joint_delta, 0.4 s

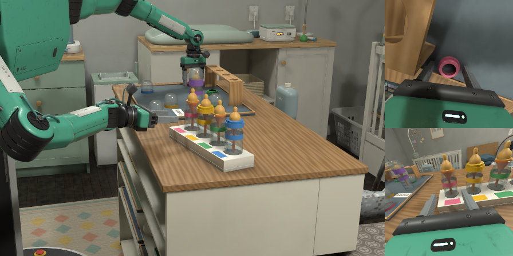R joints 51 21 -96 109 -36 -44 -91, 502 145 925, 66 74 -14, 75 -67 1, 64. L joints 76 91 -112 51 -65 63 -86, 302 903 863, 0 0 -100, -65 -76 0, 72. Torso joints 689. Base. Camera 1116 -1316 1385, -33 90 -30, 94 35 1

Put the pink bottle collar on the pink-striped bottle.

L500501500501499501500476 B500500500
